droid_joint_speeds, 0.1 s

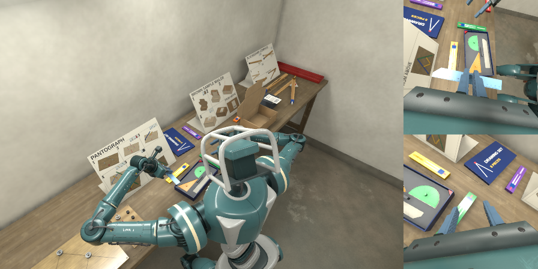R joints 63 74 -67 123 -104 48 -15, 473 -221 87, 53 45 -72, 82 -50 29, 56. L joints 87 60 -74 121 -69 64 -23, 396 106 177, 8 -65 -76, -99 -13 1, 9. Torso joints 298. Base. Camera -339 405 1112, 62 -42 -67, -56 -83 0

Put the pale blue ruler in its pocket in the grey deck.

[-0.01, 0.00, -0.01, -0.01, 0.00, -0.01, -0.01, 0.49, -0.09, -0.42, 0.03, -0.22, 0.23, 0.18, -0.53, 0.93, 0.000, 0.000, 0.000, 0.00]
